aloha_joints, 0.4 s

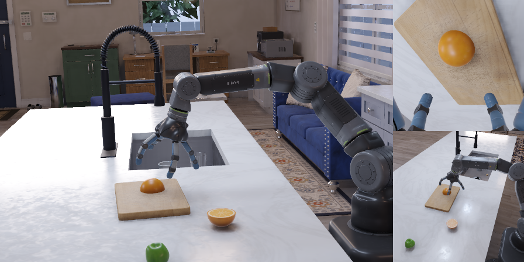R joints 57 43 67 75 137 -67 77, 627 -165 101, 34 -3 -94, -32 94 -14, 150, tips 0 -116 126, 115 0 128, 0 72 147, -73 0 147. Camera 648 1621 576, -7 -98 -21, -100 8 -4
[0.989, 0.745, 1.175, 1.303, 2.393, -1.173, 1.351, 1.00, 0.000, -0.116, 0.126, 0.115, 0.000, 0.128, 0.000, 0.072, 0.147, -0.073, 0.000, 0.147]

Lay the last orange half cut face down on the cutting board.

[1.004, 0.512, 1.184, 1.605, 2.243, -1.033, 1.414, 1.00, 0.000, -0.117, 0.125, 0.115, 0.000, 0.128, 0.000, 0.072, 0.146, -0.073, 0.000, 0.147]
